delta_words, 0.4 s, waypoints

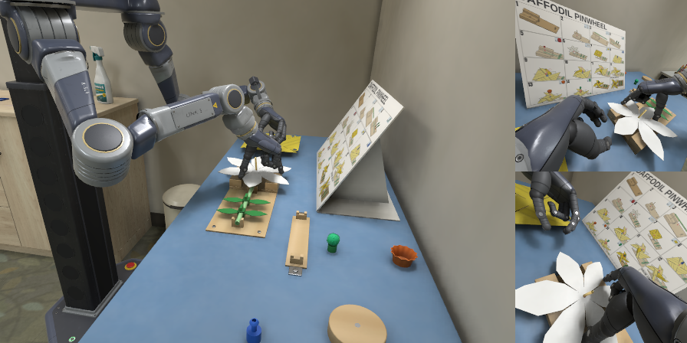R 21 357 826, -4 100 6, 93 2 36, 71, tips 15 -11 123, 15 105 124, 6 44 69, -10 41 60, -22 41 55. L 36 326 1007, -33 62 -72, -91 0 42, 26, tips 15 -26 125, 24 -68 125, 6 -67 125, -10 -40 66, -21 -39 60. Base. Camera 1182, 1 39 92, 100 -3 0

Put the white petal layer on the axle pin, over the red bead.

R right 1 near 2 tipaway 0 open 3t500498499i500501499m500500505r500500504l500500503 L right 0 close 1t500500500i500500500r500500500l500500500 B500500500
